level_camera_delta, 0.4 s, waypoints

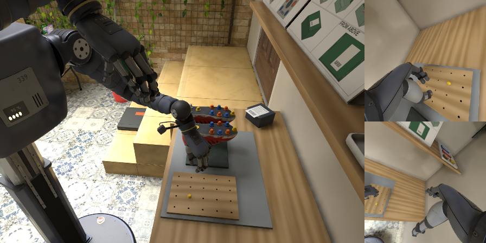R -106 230 414, 0 100 0, 89 0 -45, 96, tips 15 -12 123, 21 106 124, 4 106 125, -13 107 122, -28 104 102. L 51 678 601, 0 100 0, -64 0 77, 25, tips 15 -27 125, 23 -67 125, 6 -67 126, -10 -40 66, -22 -39 60. Base. Camera 843, 0 61 79, 100 0 0

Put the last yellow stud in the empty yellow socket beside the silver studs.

R501500500 L482587459500484500501t500500500i500499501m500500500r500500500l500500499 B500500500
